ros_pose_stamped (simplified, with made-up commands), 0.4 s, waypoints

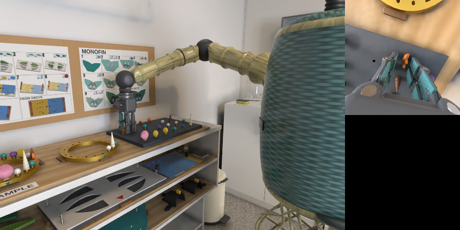R 745 -296 873, 0 1 -100, 85 -52 0, 34. Base. Camera 332 661 1162, 19 -96 -21, -98 -20 0
pose: {position: {x: 0.7453, y: -0.2956, z: 0.8729}, orientation: {x: -0.872, y: -0.489, z: -0.002, w: 0.002}}
gripper: {position: 0.0338}
base: {forward: 0.0000, left: 0.0000, turn_left: 0.000}

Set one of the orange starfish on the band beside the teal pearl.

pose: {position: {x: 0.7456, y: -0.2958, z: 0.8721}, orientation: {x: -0.872, y: -0.489, z: -0.003, w: 0.002}}
gripper: {position: 0.0000}
